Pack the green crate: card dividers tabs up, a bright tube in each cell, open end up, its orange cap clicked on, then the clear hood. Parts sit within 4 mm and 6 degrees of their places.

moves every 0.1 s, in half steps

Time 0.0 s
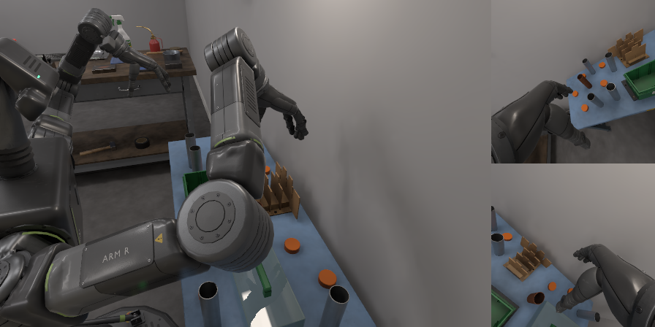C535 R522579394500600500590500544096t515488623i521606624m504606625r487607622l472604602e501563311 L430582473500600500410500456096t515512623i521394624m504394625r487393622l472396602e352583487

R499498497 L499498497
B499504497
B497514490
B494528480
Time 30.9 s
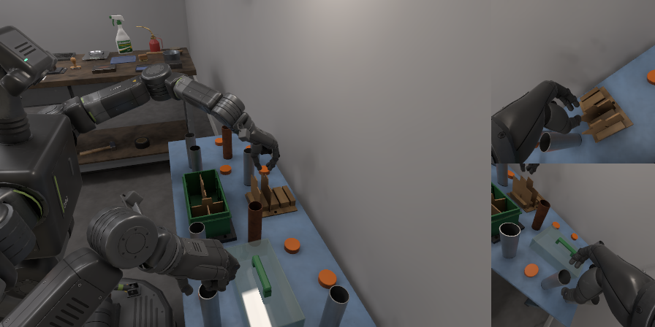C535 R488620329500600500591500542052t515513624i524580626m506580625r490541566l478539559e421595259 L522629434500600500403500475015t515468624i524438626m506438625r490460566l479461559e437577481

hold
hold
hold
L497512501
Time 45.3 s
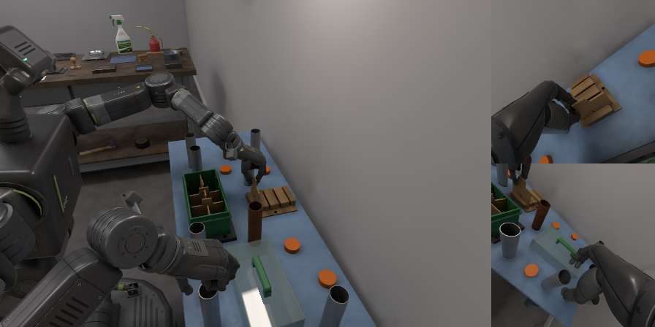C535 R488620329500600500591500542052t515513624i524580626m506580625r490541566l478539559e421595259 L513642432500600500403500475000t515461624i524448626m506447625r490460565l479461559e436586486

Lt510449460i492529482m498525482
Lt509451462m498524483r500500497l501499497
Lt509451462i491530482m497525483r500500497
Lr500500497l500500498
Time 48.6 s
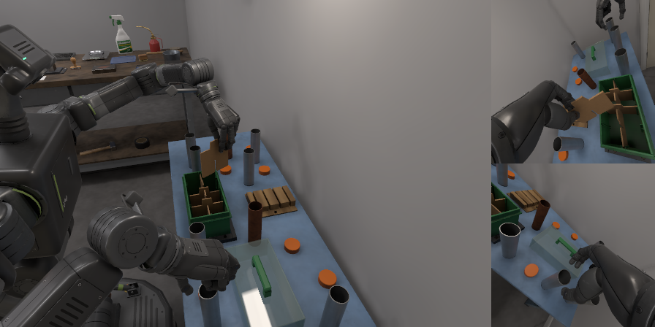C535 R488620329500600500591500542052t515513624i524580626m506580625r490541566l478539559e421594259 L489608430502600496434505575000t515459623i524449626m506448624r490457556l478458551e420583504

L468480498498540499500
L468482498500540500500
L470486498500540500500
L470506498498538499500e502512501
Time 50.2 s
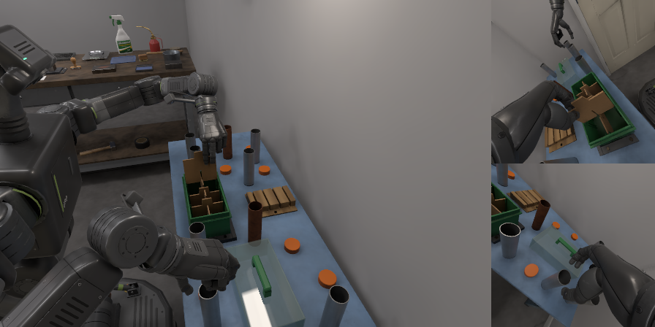C535 R488620329500600500591500542052t515513624i524580626m506580625r490541566l478539559e421594259 L479619429501600492472508596000t515459623i524449626m506448624r490457556l478458551e420594507

L497516501
L497510501
hold
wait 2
L497520501
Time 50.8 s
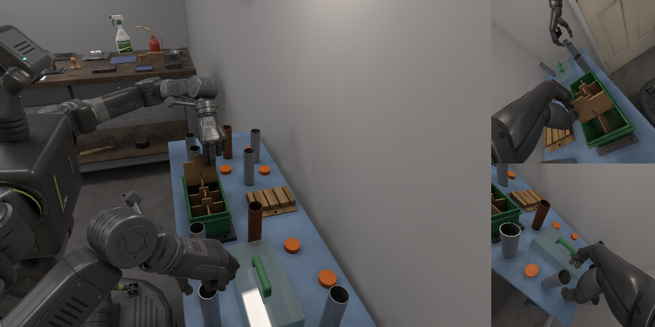C535 R488620329500600500591500542052t515513624i524580626m506580625r490541566l478539559e421594259 L479621429501600492472508596000t515459623i524449626m506448624r490457556l478458551e419595507

L498542499
L497560501e496524505
L499560502e493524505
L498562504e494526504
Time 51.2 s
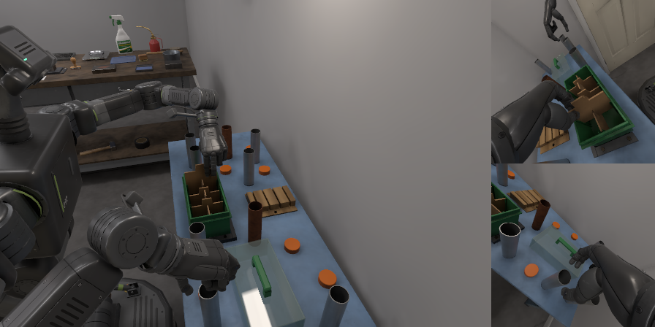C535 R488620329500600500591500542052t515513624i524580626m506580625r490541566l478539559e421595259 L479631429501600492472508596000t515459623i524449626m506448624r490457556l478458551e419599508

L497558501
L497548501
L497538501t506460475i493524487m498519488
L497520501t501485494i498508496m499507496
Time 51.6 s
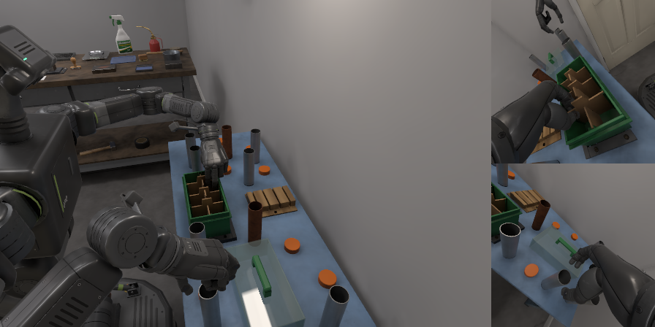C535 R488620329500600500591500542052t515513624i524580626m506580625r490541566l478539559e421595259 L479642429501600492472508596000t515459623i524449626m506448624r490457556l478458551e418604508

L497506501t500501500i500499500m500499500
Lt500501500i500499500
Lt500501500i499499500m500499500
Lt500501500i500498500m500498500
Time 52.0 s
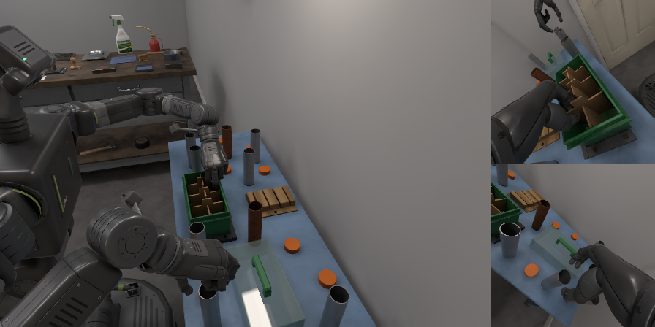C535 R488620329500600500591500542052t515513624i524580626m506580625r490541566l478539559e421595259 L479643429501600492472508596001t515462624i524446626m506446625r490457556l478458551e418605508

Lt500505500i500493500m500494500r500501501l500501501
Lt500507500i500491499m500493500r500501502
Lt500505501i500494500r500502506l500501504
Lt500502501i500498500r500501504l501501503
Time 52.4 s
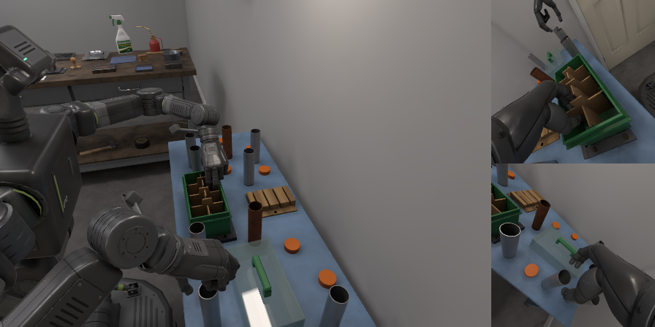C535 R488620329500600500591500542052t515513624i524580626m506580625r490541566l478539559e421595259 L479643429501600492472508596014t515468624i524438625m506439625r490458559l478460553e418605508

Lr500501507l501501506
Lr500501505
Lm500500501r500501503l501500504
Lr500500501
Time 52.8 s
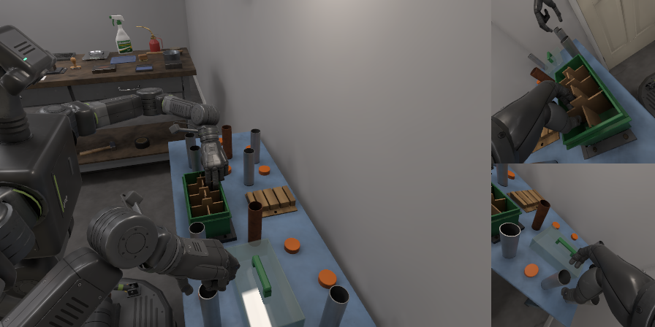C535 R488620329500600500591500542052t515513624i524580626m506580625r490541566l478539559e421595259 L479643429501600492472508596015t515468625i524438626m506438625r490460565l479461559e418605508

Lr500500501l500500501
hold
L497484501
L499458502
L507436508500492500500t500505500i500495500m500495500
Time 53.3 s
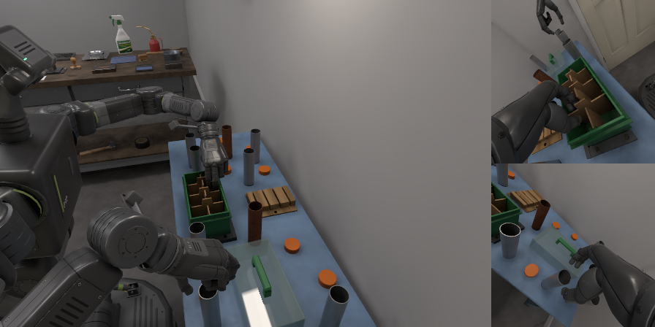C535 R488620329500600500591500542052t515513624i524580626m506580625r490541566l478539559e421595259 L479638429501600492472508596015t515468625i524438625m506438626r490460566l478461560e418604508

L519428520502480501500t500510500i500490500m500490500
L530440530502468501500t500515500i500485500m500485500e495458506
L536456536502462501500t500514500i500487500m500487500
L540472537502460501500
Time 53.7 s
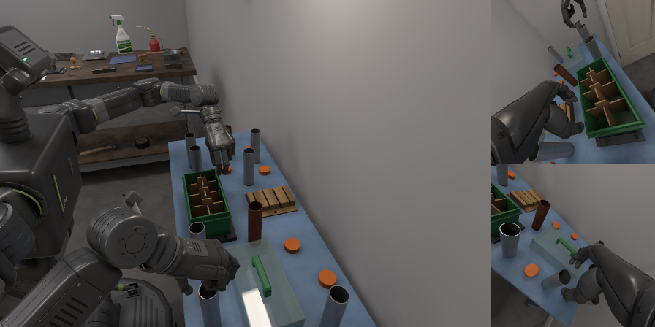C535 R488620329500600500591500542052t515513624i524580626m506580625r490541566l478539559e421595259 L486628435502600494452506587047t515484625i524422626m506422626r490460566l478461560e417596509

L540478537504460502500
L540476537504458502500
L538476536504460502500
L538478536502460501500
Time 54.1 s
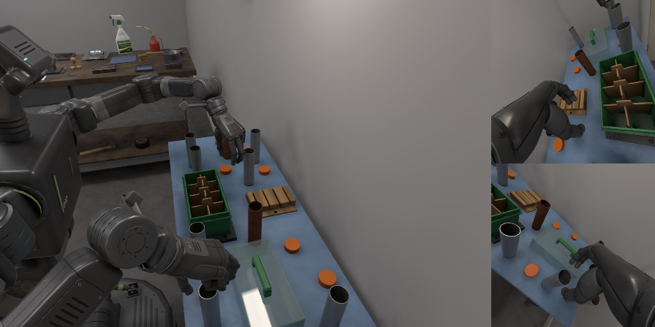C535 R488620329500600500591500542052t515513624i524580626m506580625r490541566l478539559e421595259 L494623442501600496429504571051t515487625i524420625m506420626r490460566l478461560e417592508

L538478536502460501500
L539478535502460501500e506472492
L539478535504460502500
L539478535504460502500
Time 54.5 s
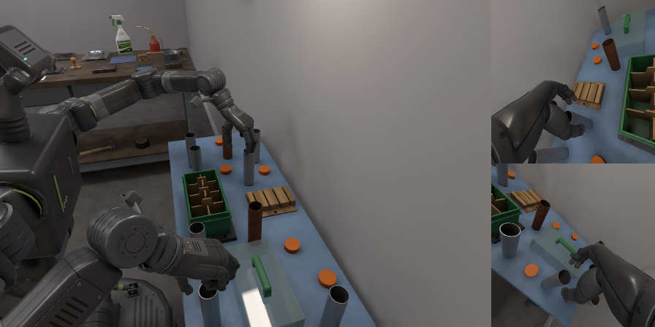C535 R488620329500600500591500542052t515513624i524580626m506580625r490541566l478539559e421594259 L503620449501600498413501549051t515487625i524420625m506420626r490460566l478461560e419587507

L538480536504460500500
L533490532504464500500
L527506527502472501500
L516514517500482500500
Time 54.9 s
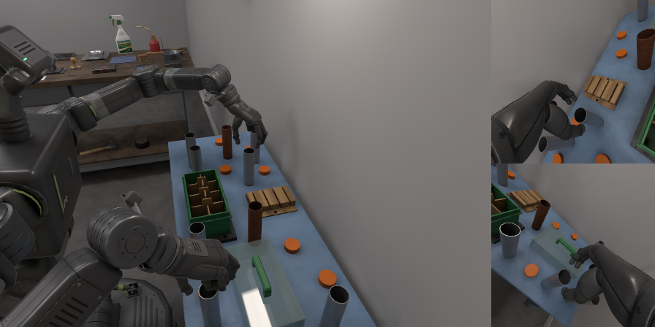C535 R488620329500600500591500542052t515513624i524580626m506580625r490541566l478539559e421594259 L509619454500600500404500528051t515487625i524420625m506420626r490460566l478461560e421584504

hold
hold
hold
L496514503
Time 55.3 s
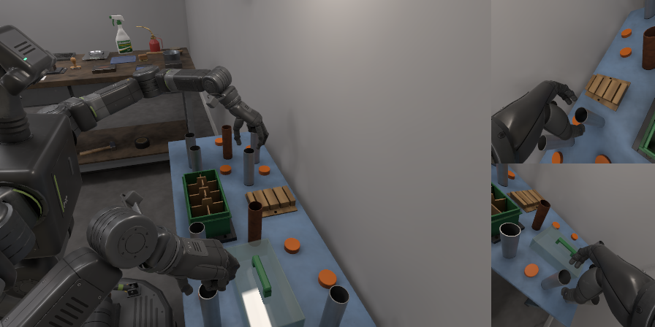C535 R488620329500600500591500542052t515513624i524580626m506580625r490541566l478539559e421595259 L510620455500600500403500526051t515487625i524420625m506420626r490460566l478461560e421585504

L496530503502500501500
L498540504
L499536502t500496500i500503500m500503500
L497534501t500490500i500509500m500509500e496510505
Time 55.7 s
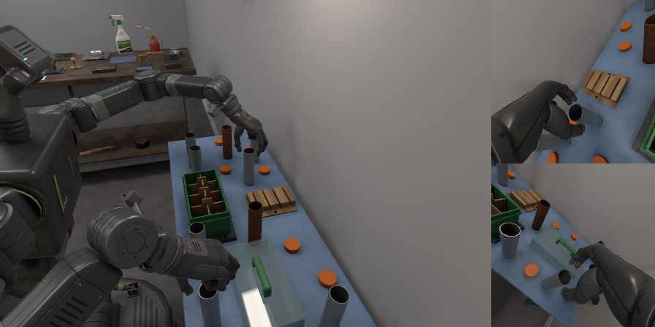C535 R488620329500600500591500542052t515513624i524580626m506580625r490541566l478539559e421595259 L510628455500600501403500526047t515485625i524422626m506422626r490460566l478461560e421588505

L497528501t500487500i500512500m500512500
L497516501t500494499i500503500m500503499
L497508501t501489497i499504499m500505498r500500497l501500498
Lt502482495i499507498m500508497
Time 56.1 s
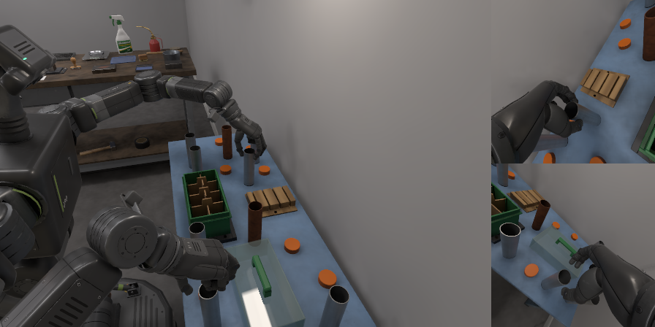C535 R488620329500600500591500542052t515513624i524580626m506580625r490541566l478539559e421594259 L510631455500600501403500526032t515476624i524429625m506429625r490460564l479461558e421589505

Lt502482495i499509497m500509497r500500497l501500497
Lt501482496i499510498m499510497r500500497
Lr500500497l500500498
Lr500500497l500500498
L497484501r500500497l500500498
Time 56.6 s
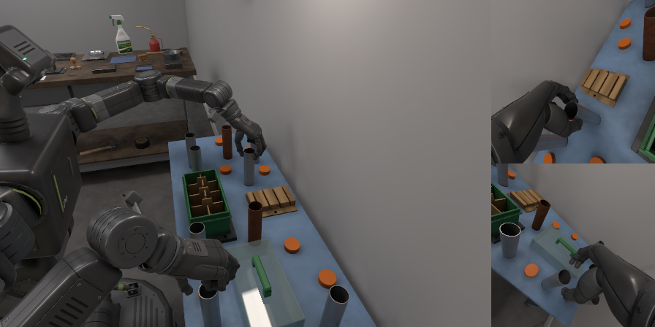C535 R488620329500600500591500542052t515513624i524580626m506580625r490541566l478539559e421594259 L510631455500600501403500526030t515476624i524430625m506430625r490460561l479461555e421589505

L496460500
L487426496r500499498l500499498
L472402489498498499500
L453396477e483446503
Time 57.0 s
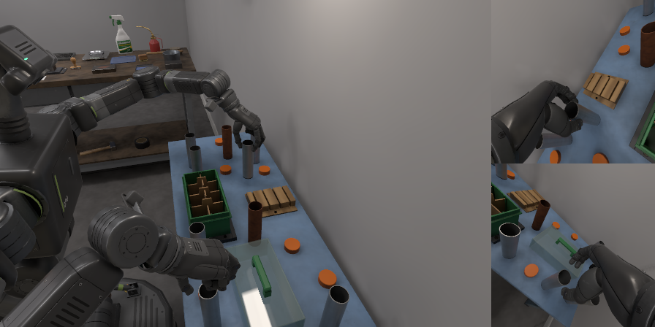C535 R488620329500600500591500542052t515513624i524580626m506580625r490541566l478539559e421594259 L508620454500600500403500525030t515476624i524430625m505430625r490459558l479460553e420584505

L434406467500496500500t501482495r500499498l500499498e477448506
L419426460500494500500e472460511
L409442453500494500500e471466513
L405454453500494500500r499498499l500499500e473468509
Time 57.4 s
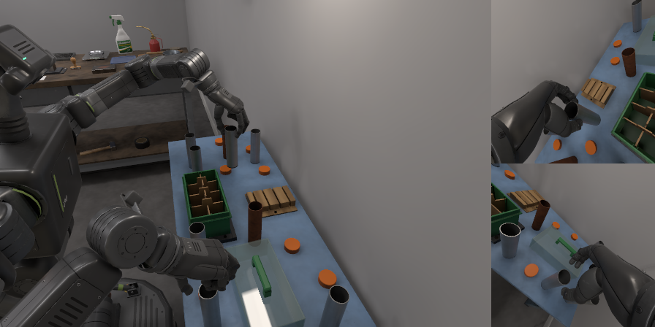C535 R488620329500600500591500542052t515513624i524580626m506580625r490541566l478539559e421594259 L493604446501600500402501522030t515475624i524430625m505430625r490459556l478459551e415575507

L399462451500494500500e475466506
L400464449500494500500e479466501
L399468448500494500500e482462496
L412484457500494500500
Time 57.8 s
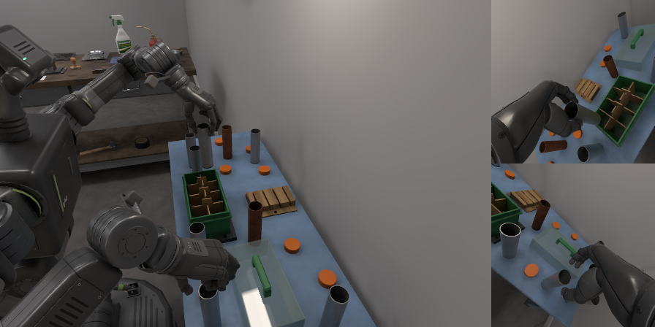C535 R488620329500600500591500542052t515513624i524580626m506580625r490541566l478539559e421594259 L473598436501600501402501518030t515475624i524430625m505430625r490457556l478458551e410569508

L435502468
L461514481499498502500
hold
hold
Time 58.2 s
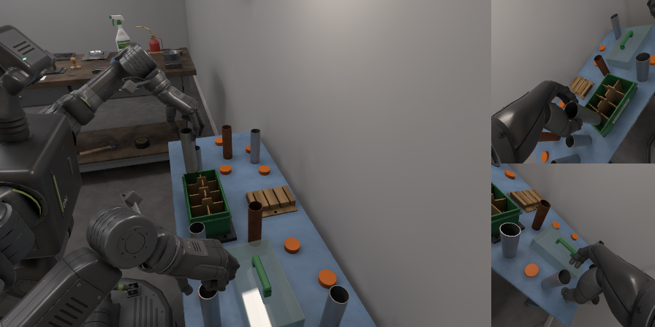C535 R488620329500600500591500542052t515513624i524580626m506580625r490541566l478539559e421594259 L464599431501600501401501516030t515475624i524430625m505430625r490457556l478458551e409567507

hold
hold
L497518501501500503500
L497542501
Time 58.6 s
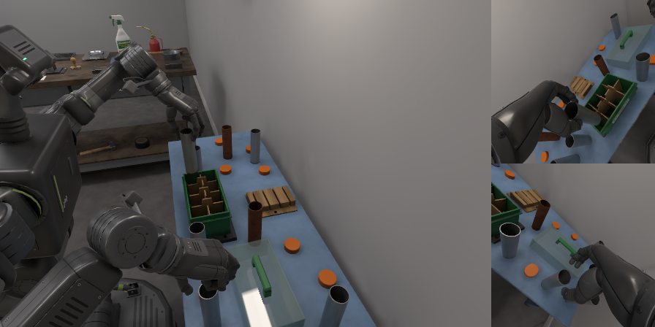C535 R488620329500600500591500542052t515513624i524580626m506580625r490541566l478539559e421594259 L464600431500600501401500516030t515475624i524430625m505430625r490457556l478458551e410567507

L499564502
L498572504
L498580504e506536510
L497578501e506532505
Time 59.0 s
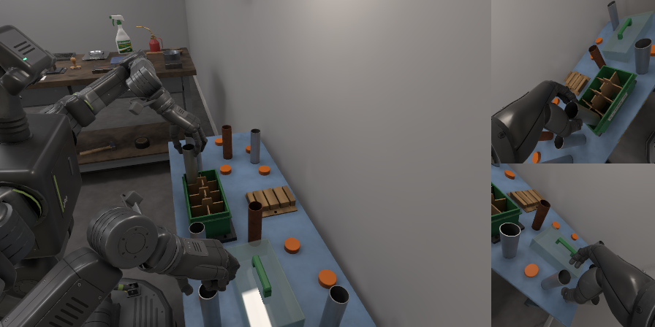C535 R488620329500600500591500542052t515513624i524580626m506580625r490541566l478539559e421594259 L464614432500600501401499516030t515475624i524430625m505430625r490457556l478458551e411574509

L497570501
L497560501
L496544503
L497532501t501486496i499508498m501506498
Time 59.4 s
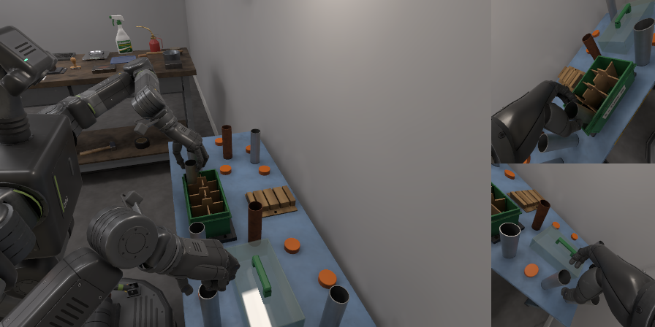C535 R488620329500600500591500542052t515513624i524580626m506580625r490541566l478539559e421595259 L464627432500600501401499516030t515475624i524430625m505430625r490457556l478458551e413580510

L497516501t500495499i500503499m500502499
Lt500501500i500499500m500499500
Lt500501500i500498500
Lt500501500i500498500m500498500
Lt500502500i500498500m500498500
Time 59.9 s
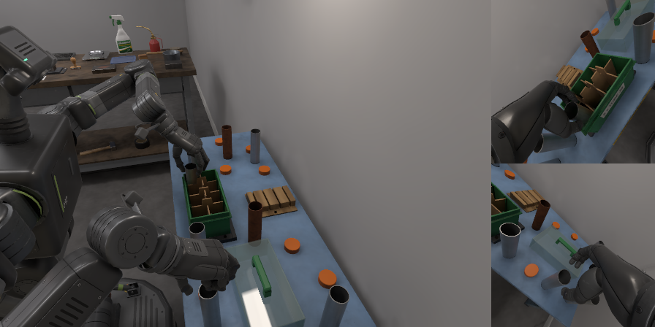C535 R488620329500600500591500542052t515513624i524580626m506580625r490541566l478539559e421595259 L464630431500600501401500516035t514478624i524428625m506428625r490457556l478458551e413581510

Lt500506500i500495500m500495500r500501501l500501501
Lt501505500m500496500r500501502l500500503
Lr500502506l500501504
Lr500501504l501502506
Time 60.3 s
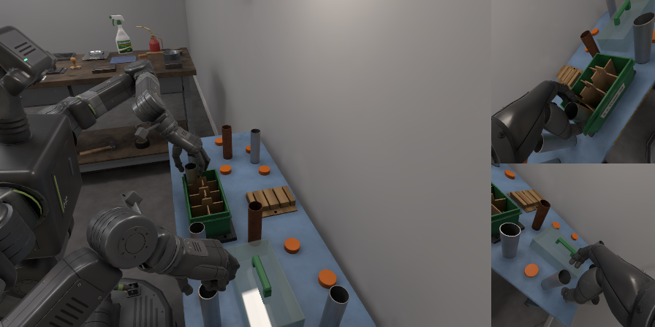C535 R488620329500600500591500542052t515513624i524580626m506580625r490541566l478539559e421595259 L464630431500600501401500516045t515483624i524423625m506423625r490459560l478459555e413581510

Ll501502504
Lr500502503l500500502
Lr500502503l500500502
Lr500501503
